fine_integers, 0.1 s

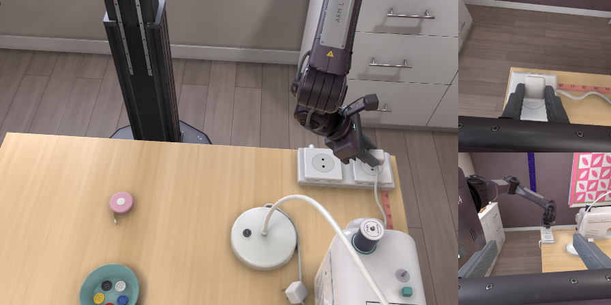R 311 -84 426, -3 99 -15, 100 3 2, 110. L 376 618 75, -1 72 -70, 100 0 -1, 29. Camera 970 333 895, -57 -3 -82, -6 100 1
31064,-8423,42597,-12877,-13525,-11242,11000,37573,61765,7453,-17465,-17481,-7336,2873

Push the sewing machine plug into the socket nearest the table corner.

31048,-8392,42596,-12866,-13528,-11255,11000,37574,61842,6939,-17443,-17494,-7324,0
